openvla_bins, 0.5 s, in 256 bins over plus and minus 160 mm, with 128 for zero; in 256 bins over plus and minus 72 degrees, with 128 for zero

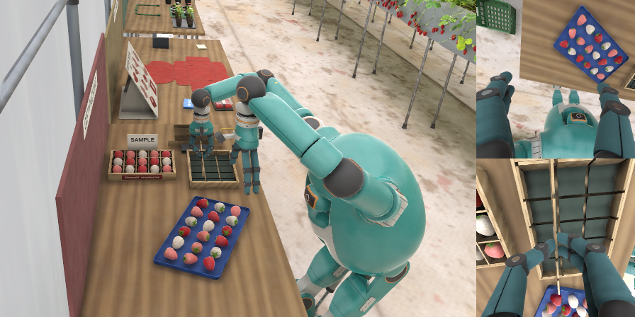R -141 -18 1915, -2 86 50, 99 -4 10, 0, tips 0 -7 145, 12 8 146, -12 8 146. L 10 39 1289, -9 86 50, -32 -49 81, 126, tips 0 75 145, 12 -74 147, -12 -74 147. Camera 1027, 8 -86 -50

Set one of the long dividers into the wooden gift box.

128 130 128 128 126 127 0 128 128 128 128 128 128 128 128 128 128 128 128 128 128 128 255 128 128 128 128 128 128 128 128 128
